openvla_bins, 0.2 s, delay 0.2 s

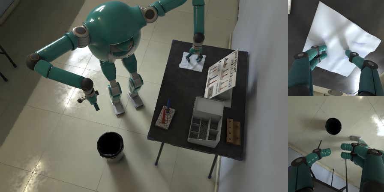R -309 60 1534, 2 52 85, -52 -72 46, 21, tips 0 -20 129, 12 19 130, -12 18 130. L 372 -267 1828, 2 52 85, -99 14 -6, 46, tips 0 32 145, 12 -31 146, -12 -30 146. Base. Camera 2178, -2 -52 -85

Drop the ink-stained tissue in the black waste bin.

128 128 128 128 128 128 43 128 128 128 128 128 128 128 128 128 128 128 128 128 128 128 78 128 124 128 128 132 128 128 131 128 128 128 128
